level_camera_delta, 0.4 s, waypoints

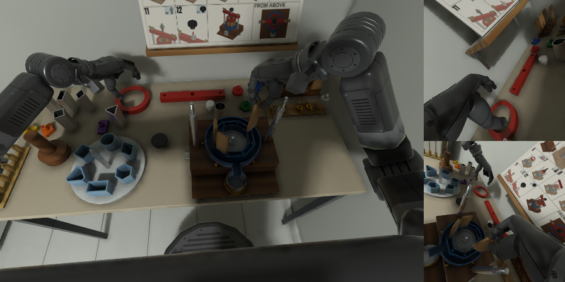R 120 380 340, -4 100 -2, -70 -1 72, 4, tips 15 37 124, 23 56 125, 7 57 125, -10 43 56, -22 41 51. L -272 473 493, 13 97 22, -50 25 -83, 70, tips 15 -4 124, 23 -89 125, 6 -89 125, -10 -41 65, -22 -39 59. Base. Head -4 57. Camera 623, 0 86 51, 100 0 0

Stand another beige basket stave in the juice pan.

R487521449497489496496t503517494i498491497m499492496r500500500l500500500 L500500500500500500499t500499500i500500500m500500500r500500499l500500500 B500500500
